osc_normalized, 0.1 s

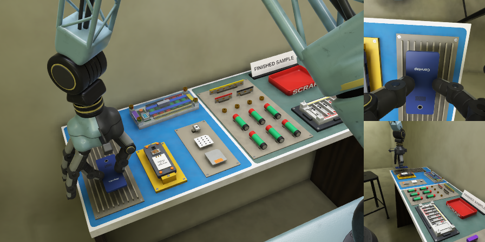R 600 250 73, 0 -1 -100, 0 100 -1, 25, tips 0 -27 176, 30 94 176, 0 22 179, -30 94 176. Base. Camera -24 287 670, 73 -28 -62, -40 -91 -7

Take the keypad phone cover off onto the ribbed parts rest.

[-0.002, 0.038, -0.048, 0.005, -0.003, 0.000, 0.87, 0.000, 0.000, 0.000, 0.000, 0.000, 0.000, 0.000, 0.000, 0.000, 0.000, 0.000, 0.000, 0.000, 0.000, 0.000]
